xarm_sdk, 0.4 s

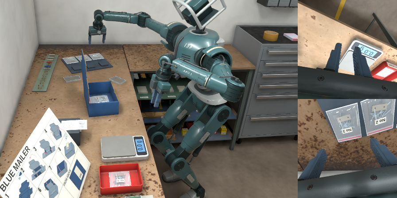R 421 -663 130, 1 -27 -96, 100 5 -1, 88. L 402 290 172, 20 0 -98, 1 100 0, 24. Base. Camera 968 1421 913, -37 -78 -50, -92 39 6
right.set_servo_cartesian([420.7, -663.1, 130.3, -179.7, 15.9, 93.1])
right.set_gripper_position(680)
left.set_servo_cartesian([402.5, 290.0, 171.6, -179.9, 11.8, 179.5])
left.set_gripper_position(189)
base.move(0.0, 0.0, 0.0)

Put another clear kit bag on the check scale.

right.set_servo_cartesian([418.9, -673.3, 54.9, -179.4, 15.5, 93.6])
right.set_gripper_position(711)
left.set_servo_cartesian([402.6, 289.7, 171.7, -180.0, 11.8, 179.5])
base.move(0.0, 0.2, 0.0)
